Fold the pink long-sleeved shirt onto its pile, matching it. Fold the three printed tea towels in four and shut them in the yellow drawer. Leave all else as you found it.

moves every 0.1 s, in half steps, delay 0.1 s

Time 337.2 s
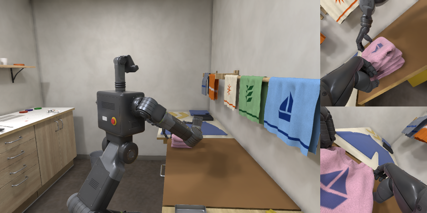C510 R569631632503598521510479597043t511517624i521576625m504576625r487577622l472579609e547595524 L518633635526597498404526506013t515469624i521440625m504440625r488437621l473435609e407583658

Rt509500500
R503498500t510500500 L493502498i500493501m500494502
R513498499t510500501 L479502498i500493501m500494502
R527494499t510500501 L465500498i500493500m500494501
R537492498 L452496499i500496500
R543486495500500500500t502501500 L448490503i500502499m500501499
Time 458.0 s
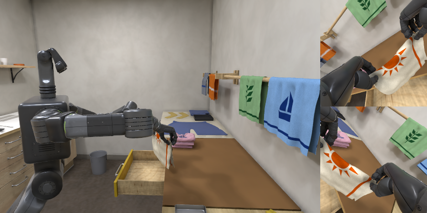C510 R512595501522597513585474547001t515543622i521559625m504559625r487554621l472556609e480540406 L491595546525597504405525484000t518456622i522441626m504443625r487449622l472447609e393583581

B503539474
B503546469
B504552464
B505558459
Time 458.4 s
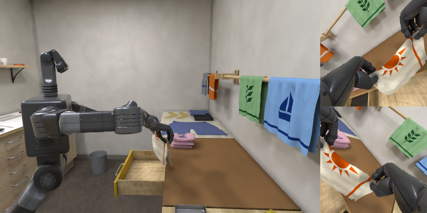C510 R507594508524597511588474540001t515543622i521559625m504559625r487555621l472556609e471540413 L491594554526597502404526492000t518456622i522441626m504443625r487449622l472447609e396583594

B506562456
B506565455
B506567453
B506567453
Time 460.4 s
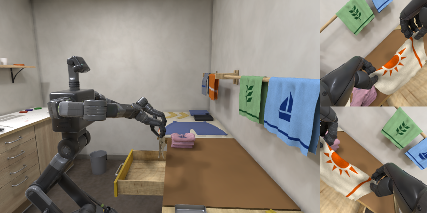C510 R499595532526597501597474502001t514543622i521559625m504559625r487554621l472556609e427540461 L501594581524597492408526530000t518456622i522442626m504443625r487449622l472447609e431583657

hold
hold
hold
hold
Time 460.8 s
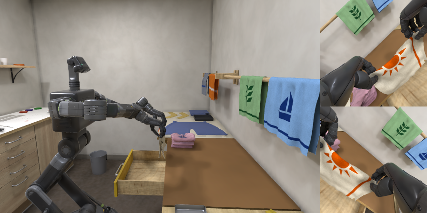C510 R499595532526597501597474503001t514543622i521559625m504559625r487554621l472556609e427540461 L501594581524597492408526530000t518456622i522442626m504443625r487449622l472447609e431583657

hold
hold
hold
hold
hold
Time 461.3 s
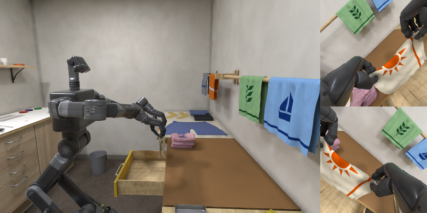C510 R499595532526597501597474503001t514543622i521559625m504559625r487554621l472556609e427540461 L501594581524597492408526530000t518456622i522442626m504443625r487449622l472447609e431583657

hold
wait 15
R496504500 L496504500
R494512500 L494512500
R492520501 L494520500
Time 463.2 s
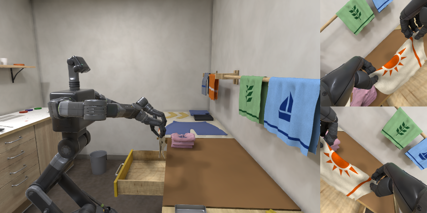C510 R498595532526597501597474503001t514543622i521559625m504559625r487554621l472556609e427540461 L501595581524597492408526530000t518456622i522442626m504443625r487449622l472447609e431584657

R492524501 L494524500
R492530501 L494530500
R492534501 L494534500
R494540500 L494540500
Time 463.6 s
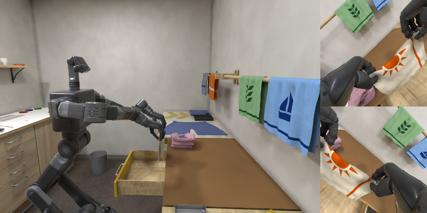C510 R497600532526597501597474503001t514543622i521559625m504559625r487554621l472556609e427543461 L500600581524597492408526530000t518456622i522442626m504443625r487449622l472447609e429586657

R496542500 L494544502
R496548500e504522506 L496548500
R496550500 L498550500
R500552500 L500552500
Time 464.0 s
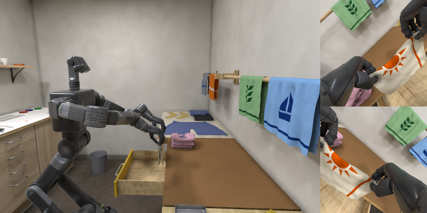C510 R497608532526597501597474503001t514543622i521559625m504559625r487554621l472555609e427548462 L500608581524597492408526530000t518456622i522442626m504443625r487449622l472447609e426590658

R504552500 L504550500
R510552499 L510552499
R512550499 L514550499
R512550499e505526514 L510552499500500498500e492512495
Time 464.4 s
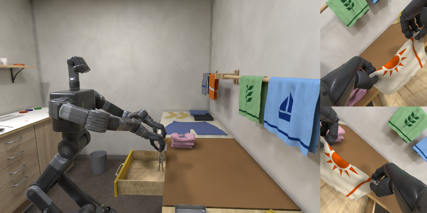C510 R498618532526597501597474503001t514543622i521559625m504559625r487554621l472555609e428553463 L501618581524597492408525530000t518456622i522442626m504443625r487449622l472447609e424594657

R506550500500500498500e503528512 L506552500
R496550500e501530510 L496550500
R486550501502500496500e494536502 L486550501500500496500
R476546502502500494500e492534501 L476546502
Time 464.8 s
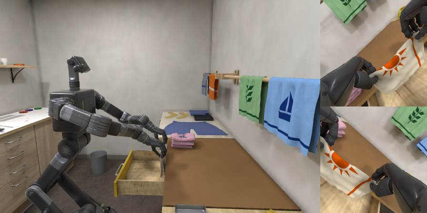C510 R499628532526597500597474503001t514543622i521559625m504559625r487554621l472555609e429559466 L502628581525597492408526530000t518456622i522442626m504443625r487449622l472447609e422597656

R468540500 L468540502498500494500
R458532501500500494500 L458532503498500494500
R452530503500500494500 L452530505498500494500
R450528505 L450528503
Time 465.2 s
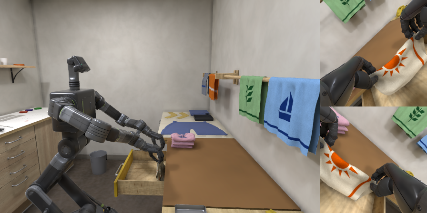C510 R494637532529596501596471503001t514543622i521559625m504559625r487554621l472555609e427565465 L497637581528596491409529530000t518456622i522442626m504443625r487449622l472447609e415601658

R452530503 L452530503
R456530501e490522497 L454532503
R454532501e492522499 L456532503
R456534503e492522501 L456532503
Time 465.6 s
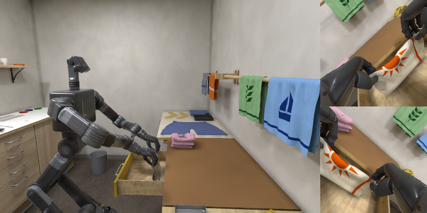C510 R486643533531595501595469503001t514543622i521559625m504559625r487554621l472555609e424571464 L488643582529595490410531530000t518456622i522442626m504443625r487449622l472447609e408605660

R456534503 L456532503
R458532503500500504500 L456532503502500504500
R458534503500500506500 L458534501502500506500
R460534503499500508500 L460534501503500508500
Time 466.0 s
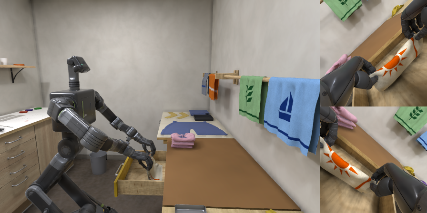C510 R477649534530595501595470503001t514543622i521559625m504559625r487554621l472555609e422575464 L480649583529595491409530530000t518456622i522442626m504443625r487449622l472447609e402608662

R460536503499500508500 L460538503503500508500
R460536503501500508500e494518506 L462536503503500508500
R462536503501500508500e496516506 L462536503503500508500
R464536502501500508500 L464536502503500508500
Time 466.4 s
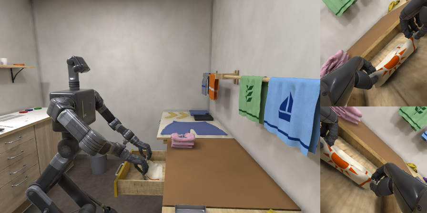C510 R470656534525597501597475503001t514543622i521559625m504559625r487554621l472555609e420579464 L473656583524597492408525530000t518456622i522442626m504443625r487449622l472447609e398610662

R468534502499500508500 L466536502503500508500
R472530502499500508500 L472532502502500506500
R474530502 L474528500502500506500e494502500
R478526502500500506500 L480524501502500506500e496500500
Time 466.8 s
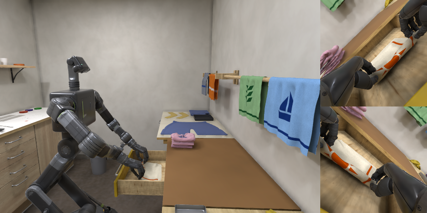C510 R463663535520598500598480503001t514542622i521559625m504559625r487554621l472555609e419583465 L466663583519598494407520530000t518456622i522442626m504443625r487449622l472447609e394612662

R482522501500500506500 L482522501502500506500e496500500
R486518501i500490497 L484520501
R488516501500500504500 L486516501500500504500
L492508501
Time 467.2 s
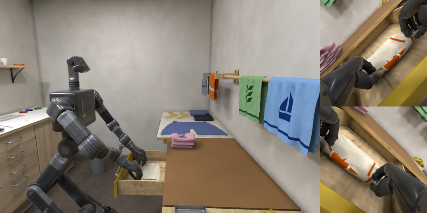C510 R460668535517599500599483503001t514542622i521559625m504559625r487554621l472555609e418585466 L463668583516599495406517531000t518456622i522442626m504443625r487449622l472447609e393612662

Rt502513495r501499500
R498502498
hold
Rm501495498
Rt502512496 L498502500502500502500t499488495i498511496m500505498l500499500
R498502498500500504500t502511496i499492497m500495499 L498502500502500504500t498496499i499508498m500503499r500497500l500497500
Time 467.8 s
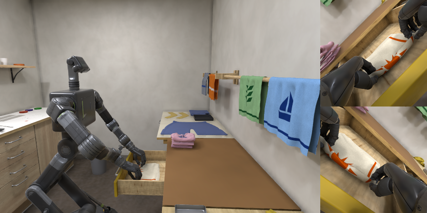C510 R459669535516599501599484503001t515542622i522558625m504558625r488554621l472555609e418585466 L462669583515599495406516531000t518456622i522442626m504443625r487449622l472447609e393612662

R498502498499500508500t501509496m500496499 L498502500502500506500t497506501i499501499m500499500r500493500l500494500
R498500498499500510500t500503499i499496499m500498500r500503500l500503500 L498502500503500508500t497509502i500499499m500498500r500492500l500493500
R498500500499500508500t500493501i499502500m500503500r500508500l501507500 L498502500503500510500t497512502i499496499m500495500r500491500l499492500
R496500500501500508500t500491501i500504500m500504500r500509500 L498500500503500510500t498511501i500495500m500494500l500494500
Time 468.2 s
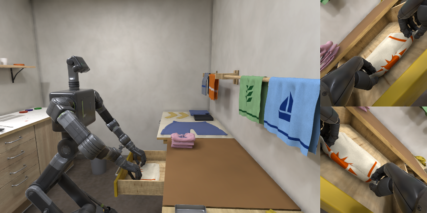C510 R459669535512599500599488503002t515541623i521558625m504558625r488554621l472556609e419585466 L461669583512599496406513531004t516461623i521442625m504442625r487443622l473441609e394612662

R496500500501500508500t500489501i500506500m500506500r500508500l500507500 L498498500503500508500i500495500m501493500r500495500l500495500
R496498498501500508500t500492501i500506500m500506500l500506500 L496496500503500508500t500503500m501494500l500496500
R494496500499500510500i500506500m500505500r500503500l500505500e510486501 L494496498503500510500i500498500r500497500l500497500
R492496501499500516500m500502500 L492496499505500514500m500499500
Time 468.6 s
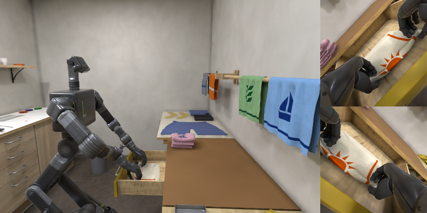C510 R458669535507600500600493503019t515530624i521563625m504564625r488564621l472565609e419584466 L460669584506600498405506531021t514472624i521436625m504435625r487436622l472434609e396611661

R492496501499500520500t500499500i500503501r500502500l500502500 L490496499505500518500t500501500i500498500l500498500
R490496501500500522500i500500501 L490494501507500520500
R488494501500500522500t500499500i500499500 L490494501507500520500r500499500
R490492501500500522500m500500501l500501500 L492492499507500520500
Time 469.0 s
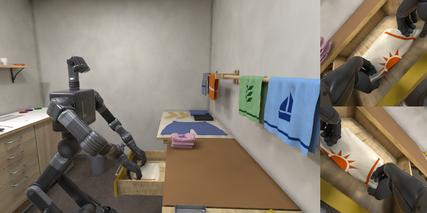C510 R456669535496600500600504503024t515528624i521568626m504566625r488566621l473568609e421580466 L458669584496600501405496531023t515472625i521434625m505434625r487434622l472432609e399610660

R494488500499500516500t500499500m500501501r500501500l500501500 L492488499505500516500t500501500i500499500m499499500r500498500l500499500
R498484500500500506500t500499500m500501500l500501500 L496482498
R498478502500500498500t500498500i500501500m500502500r500502500l500502500e504486496 L498478500500500500500t501502500i500499500m500498500l500498500
R498472500500500494500e504484494 L500474502498500494500
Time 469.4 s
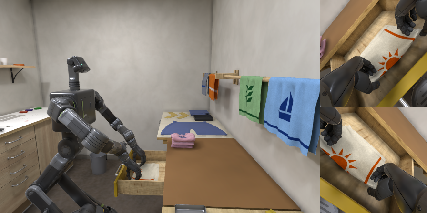C510 R454667535485599500599515503025t515527624i521566625m504567626r488567621l472569609e423577466 L457667584486599505406485531025t514473624i521433625m504433625r487432622l472431609e403610659

R500466500500500494500i500502500 L500468502498500494500i500499500r501499500
R500464500500500494500t500499500 L500464500498500494500t500501500l500499500
R502462498502500494500m500501500r500501500l500501500 L502460500498500494500i500499500m500499500r500499500
R502460498501500492500 L502460502497500490500
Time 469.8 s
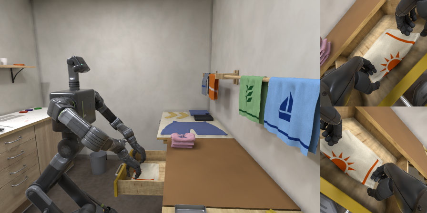C510 R454661535489599499599511503028t515525624i521568625m504568626r488569621l472571609e423575465 L457661584489599503406488531027t515474624i521432625m504432625r488431622l472429609e403609660

R502458496501500490500 L502456504497500488500e503486518
R502454494499500488500 L500454506497500488500e501486520
R501452490499500486500t500499500i500501500r500501500l500501500 L503450510495500488500t500501500i500499500r500499500l500499500
R503448488499500488500e495476480 L505450512495500490500
